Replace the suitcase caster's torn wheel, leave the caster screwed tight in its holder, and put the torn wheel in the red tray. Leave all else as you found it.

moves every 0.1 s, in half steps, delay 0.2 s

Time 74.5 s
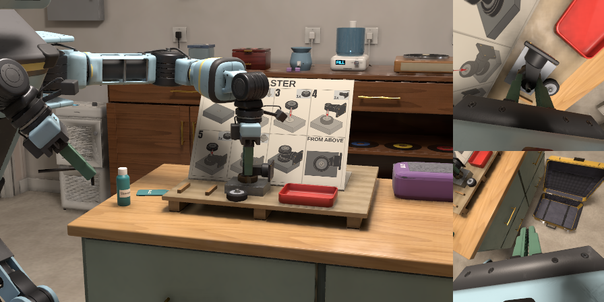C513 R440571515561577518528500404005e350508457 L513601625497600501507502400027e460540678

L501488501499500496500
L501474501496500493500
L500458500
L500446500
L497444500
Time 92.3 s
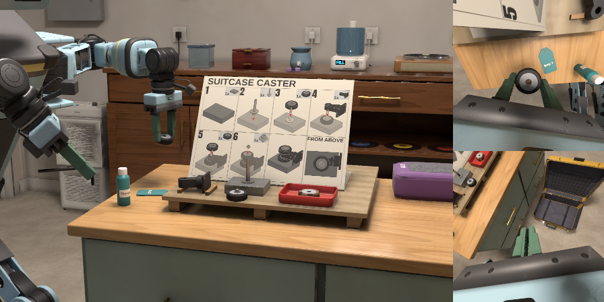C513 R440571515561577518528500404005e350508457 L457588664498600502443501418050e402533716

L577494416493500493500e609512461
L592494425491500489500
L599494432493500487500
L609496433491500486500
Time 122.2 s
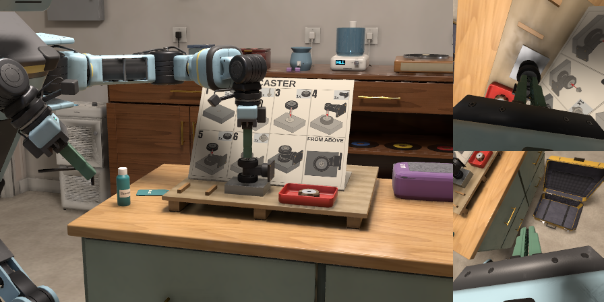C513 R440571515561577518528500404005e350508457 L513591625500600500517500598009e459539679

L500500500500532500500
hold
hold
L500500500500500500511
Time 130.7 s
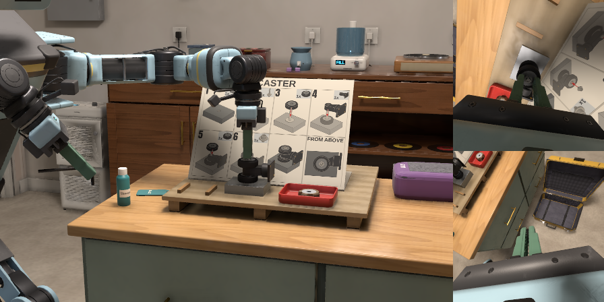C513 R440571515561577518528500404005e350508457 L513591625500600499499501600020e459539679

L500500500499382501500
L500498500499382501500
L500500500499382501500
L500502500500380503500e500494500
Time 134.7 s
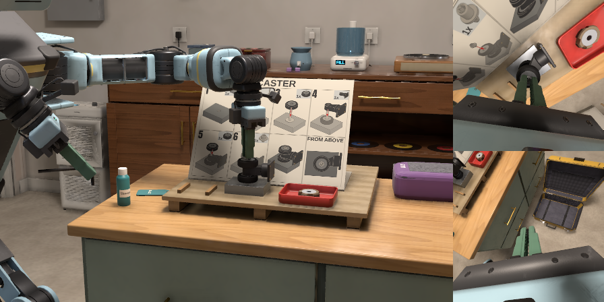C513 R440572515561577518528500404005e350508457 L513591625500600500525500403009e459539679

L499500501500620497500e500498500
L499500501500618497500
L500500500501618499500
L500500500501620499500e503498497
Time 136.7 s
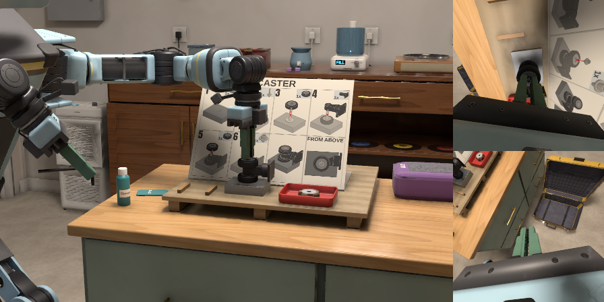C513 R440571515561577518528500404005e350507457 L513591625500600500560500580009e459540679

hold
hold
hold
L500500500500480500500e499490504
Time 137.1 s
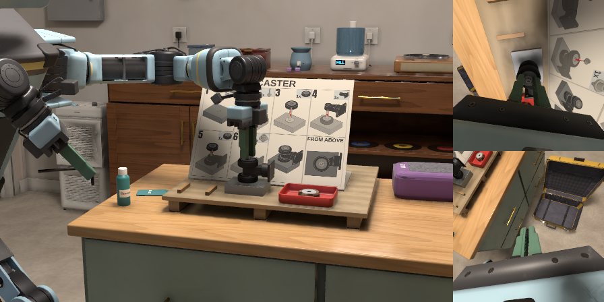C513 R440571515561577518528500404005e350507457 L513591625500600500560500580020e459540679

L500500500500436500500
L500498500499398501500
L500500500499386501500
L501500501500382500500
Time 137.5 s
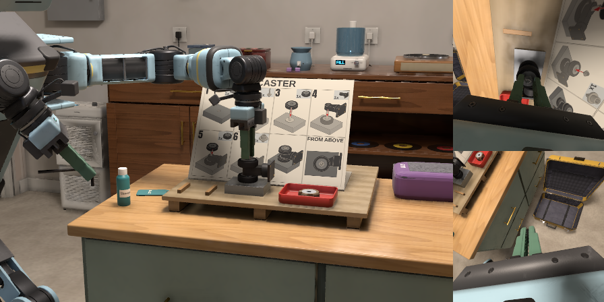C513 R440572515561577518528500404005e350508457 L513591625500600500531500595020e459539680

L500500500500382500500
L499500499499382501500e500496500
L500502500500382503500
L500500500500380503500
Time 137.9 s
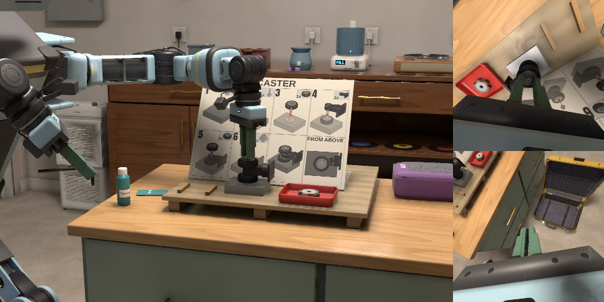C513 R440571515561577518528500404005e350508457 L513591625500600500447501585020e459540680

L500500500499382501500
L500500500500384500500e501498499
L500500500501382501500
L501500499499380501500
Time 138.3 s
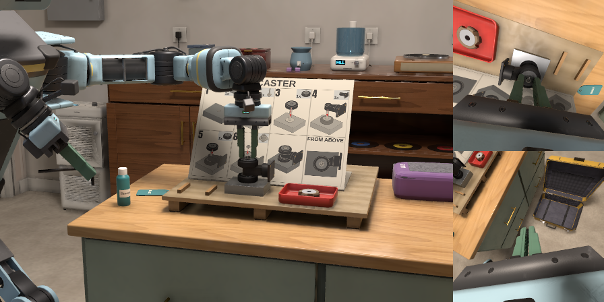C513 R440572515561577518528500404005e350508457 L513591625500600499401500512020e459540680

L500502500499382501500
L500498500499382501500e501498499
L499500501500382503500
L500500500500382503500
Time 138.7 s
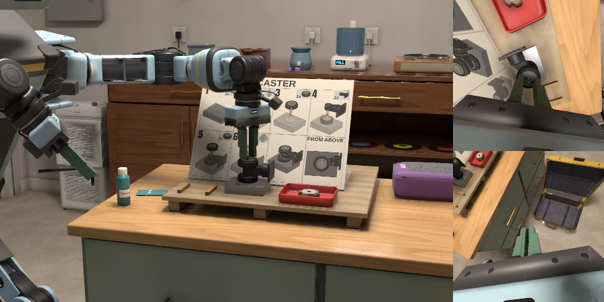C513 R440572515561577518528500404005e350508457 L513591625500600499428500430020e459540680

L500502500501382501500e500496500
L500500500500400500500
L500498500500446500500
hold
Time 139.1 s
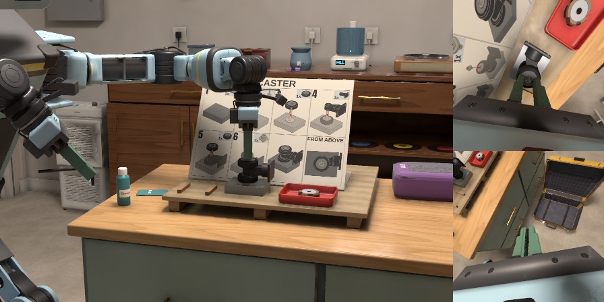C513 R440572515561577518528500404005e350508457 L513591625500600500507500400020e459539679

hold
L500500500500500500480
hold
hold
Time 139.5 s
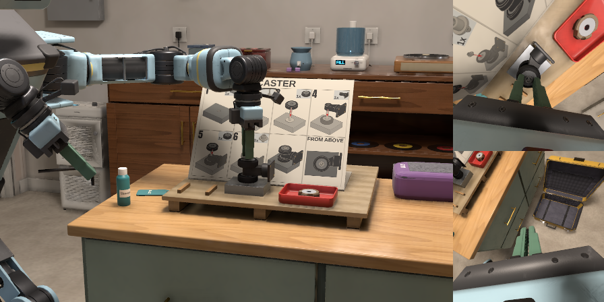C513 R440571515561577518528500404005e350508457 L513591625500600500522500402020e459539679

hold
L500500500500504500500
L500500500500540500500
L500500500499586499500
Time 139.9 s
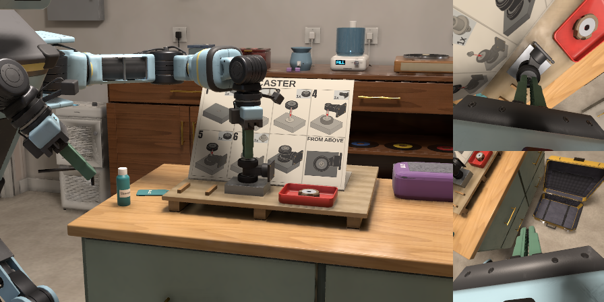C513 R440571515561577518528500404005e350508457 L513591625500600500521500402009e459539679

L500500500499612499500
L500500500501618499500
L500500500501618499500e501496499
L500500500500618500500
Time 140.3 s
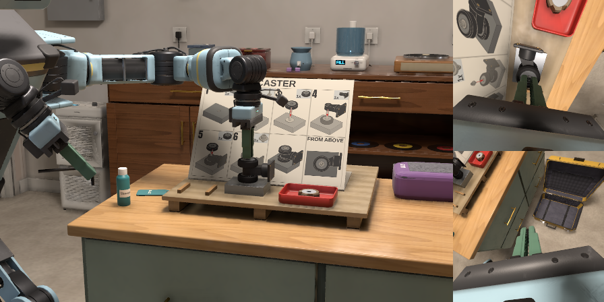C513 R440571515561577518528500404005e350508457 L513591625500600500458500409009e459540679

L500500500499618499500
L500500500500618497500
L500500500501618499500e500496500
L500500500501618499500
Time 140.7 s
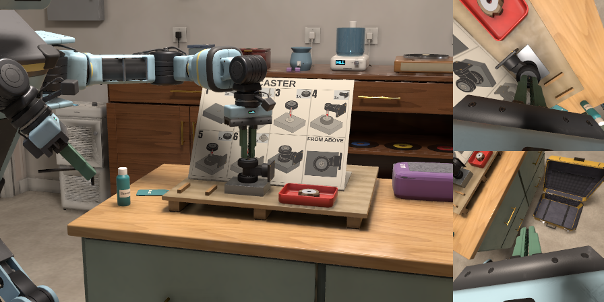C513 R440571515561577518528500404005e350508457 L513591625500600499403500475009e459540679

L500500500500618500500
L499500501499618499500
L500500500500618497500e500498500
L500500500500618497500
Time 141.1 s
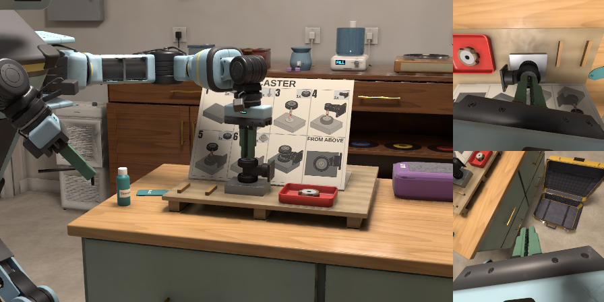C513 R440571515561577518528500404005e350508457 L513591625499600500420500559009e459540679

L500500500501618499500
L501500501501618499500e499498501
L501500501499618499500
L500500500499616499500
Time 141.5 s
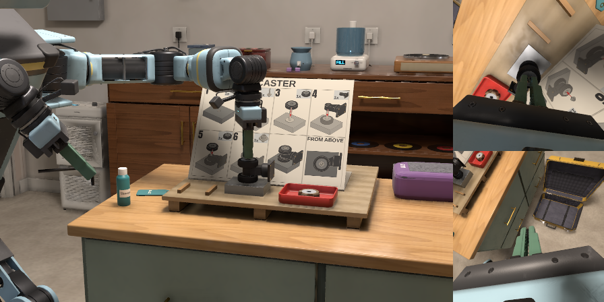C513 R440571515561577518528500404005e350507457 L513591625500600500495500600008e459540679

L499500501500580500500
L499500501500534500500
hold
hold
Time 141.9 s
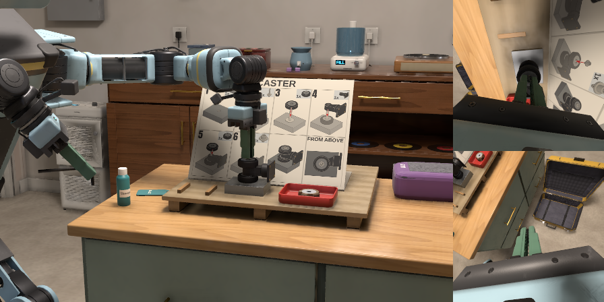C513 R440572515561577518528500404005e350507457 L513591625500600500559500581009e459540679

L500500500500500500522
hold
hold
hold
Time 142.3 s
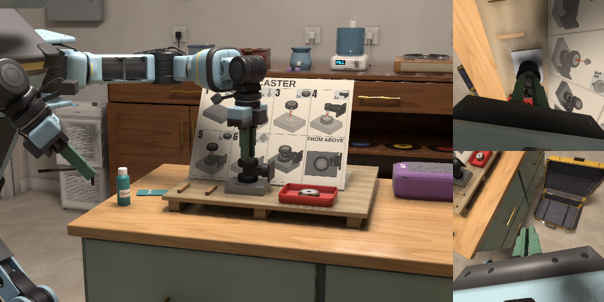C513 R440572515561577518528500404005e350507457 L513591625500600500559500581023e459540679

L500494500
L500478500
L497464494500492500500
L489460480500476500500e504482496
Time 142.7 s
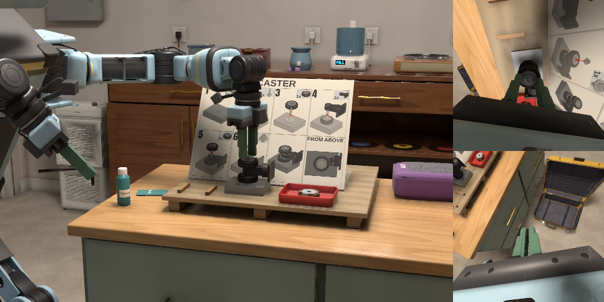C513 R440572515561577518528500404005e350507457 L513590625500600500559500580031e459540679

L477468463500454500500
L466482446500432500500
L460494435500418503500
L457500432500412503500
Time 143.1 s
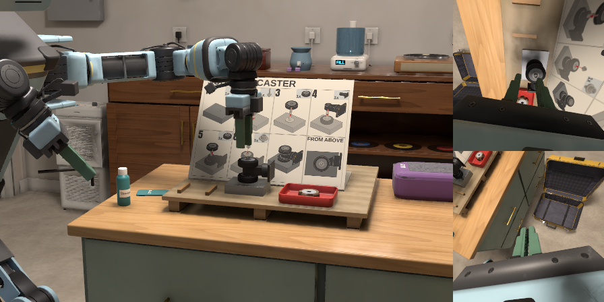C513 R440572515561577518528500404005e350508457 L510583620501600500537500593031e460537678

L457502432500412503500
L459500434499412501500
L457500432500410500500e517496463
L456500431501410501500e518494459
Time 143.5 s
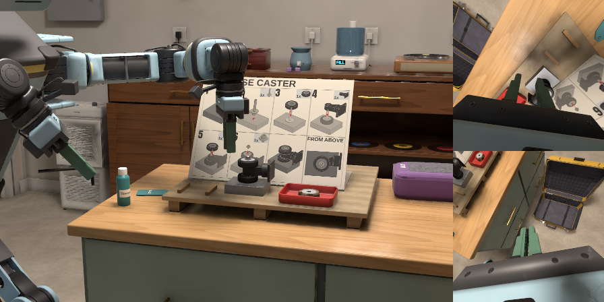C513 R440571515561577518528500404005e350508457 L500582603500600500466500594031e464538671

L457500430499410501500e518498456
L456502431499408501500e518502450
L456498431499408501500e517498449
L456500431500410503500e515500448
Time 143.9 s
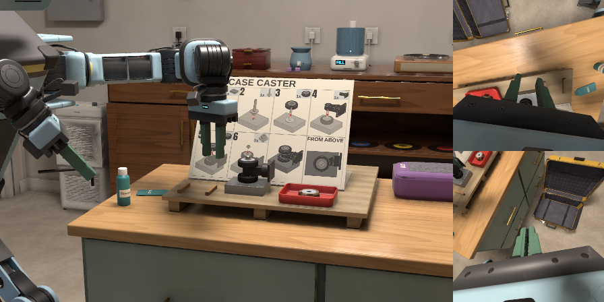C513 R440571515561577518528500404005e350508457 L490582588500600500414500551031e468537661

L456500431500408503500e515500439
L456500428500406500500e512500442
L456500428500406500500e511500435
L456500428500406500500e508498432
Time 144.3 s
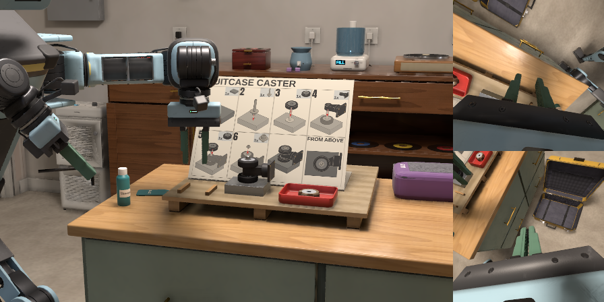C513 R440572515561577518528500404005e350508457 L481582573500600500401500485031e471537648

L453502428499404501500e505498432
L460500438499418501500
L471500455499438501500
L486498475500464500500
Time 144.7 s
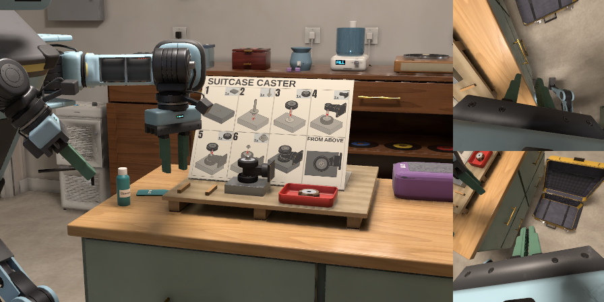C513 R440572515561577518528500404005e350508457 L471583558500600500432500426031e472537634

L494500492500486500500
hold
hold
hold
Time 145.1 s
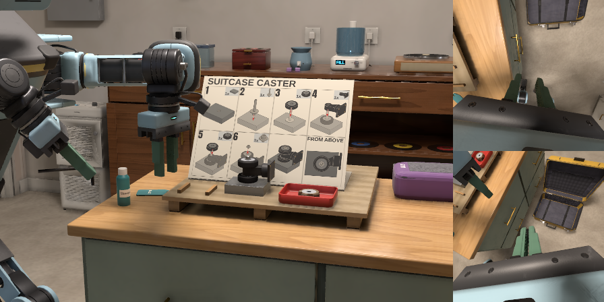C513 R440571515561577518528500404005e350508457 L469582554500600500446500416031e472537631

B500500504
B500500512
B500500524
B500500535
B500500546
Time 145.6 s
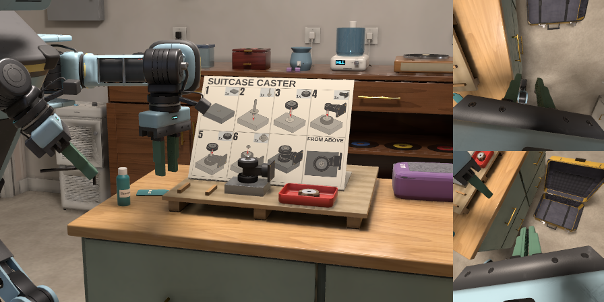C513 R442571518561577520531500405005e355508457 L470582558500600500447500415031e471537636

B500500554
B500500562
B500500568
B500500573
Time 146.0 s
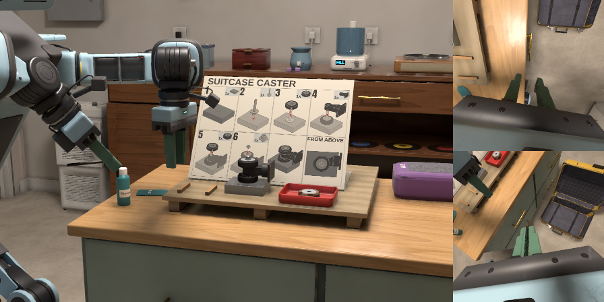C513 R451572532558577527542500409005e370508461 L474582574500600500458500409031e465537650

B500500577
B500500579
B500500577
B500500575
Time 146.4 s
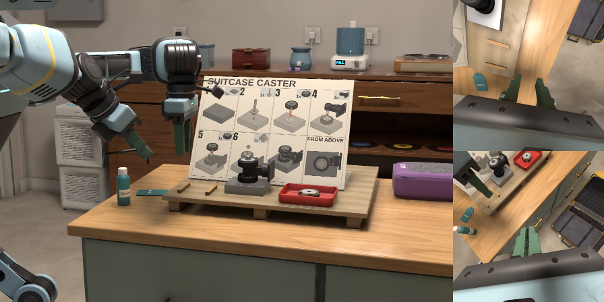C513 R462572562550577540563500423005e406508475 L474582609500600500482500402031e444537684

B500500573
B500500568
B500500561
B500500552
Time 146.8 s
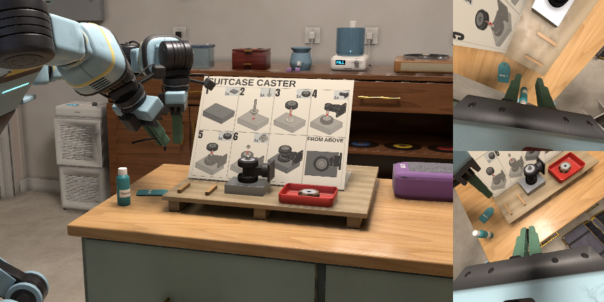C513 R466572591539577550579500439005e430508493 L467582640500600500505500400031e422537706

B500500543
B500500533
B500500522
B500500511
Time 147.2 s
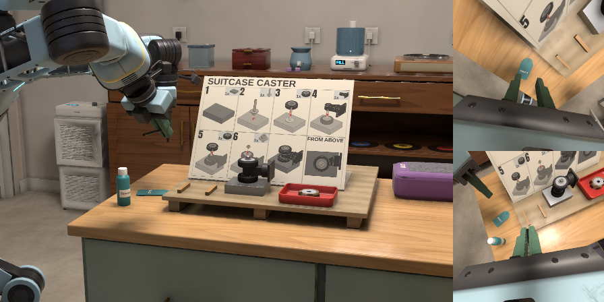C513 R465571611531577556587500451005e443508507 L458582659500600500519500402031e406537716

hold
hold
hold
hold
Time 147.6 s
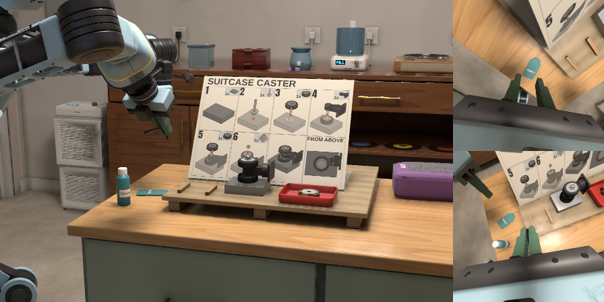C513 R464571615530577557589500454005e444508509 L456582662500600500522500403031e403537718

R514502503500498500500 L497500514
R533504507500494500500 L492500528
R555508512499488501500 L490500535
R576510517499484501500 L492500531
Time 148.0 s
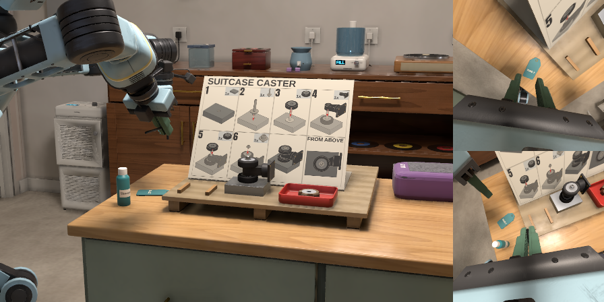C513 R467572615529577557589500455005e445509510 L456582664500600500522500403031e402537719

R589510518500482500500 L496500518
R592512518501482499500
R592512518501482499500
R592512518501480499500
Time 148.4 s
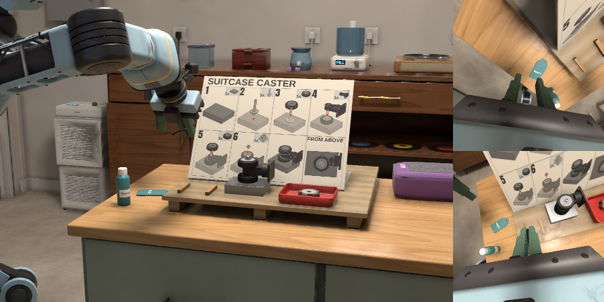C513 R481573618522578559594500465005e448514513 L455582669500600500522500403031e399537722

R593512519500480497500
R591512519500482497500
R576516517501486499500
R559522511501488499500
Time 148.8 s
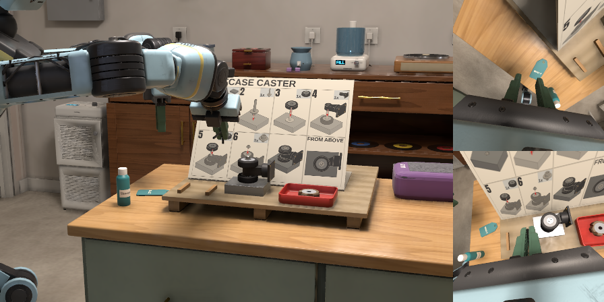C513 R503576623512577563598500480005e454530527 L455582669500600500522500403031e399537722

R534526505
R514526503
R506516500 L500500500
hold
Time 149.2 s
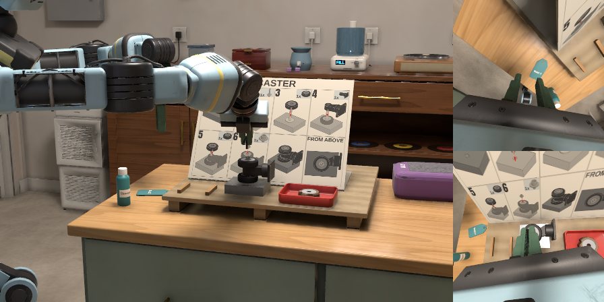C513 R513581625508576564599501487005e454536536 L455582670500600500522500403031e399537722

hold
R499504499
R499508499500498500500
R499512499
